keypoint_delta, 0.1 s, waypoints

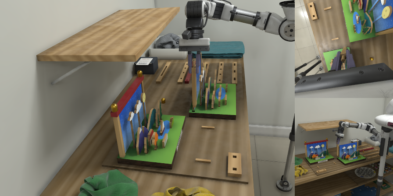R 142 407 1001, -8 96 -26, -96 0 27, 15. Base. Camera 635, -4 45 89, 100 9 0

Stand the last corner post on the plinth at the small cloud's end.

R495518515488500506516500498 B500501500
